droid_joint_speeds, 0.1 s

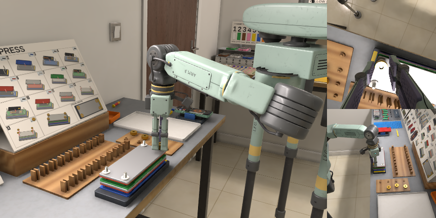R joints -46 102 71 126 69 98 139, 564 -120 937, 0 0 -100, 67 74 0, 31. Torso joints 618. Base. Camera 1034 572 1306, -54 -78 -31, -83 56 3

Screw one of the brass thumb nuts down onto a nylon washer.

[-0.09, 0.32, 0.14, -0.01, -0.15, -0.30, -2.08, 0.67, 0.000, 0.000, 0.000, 0.00]
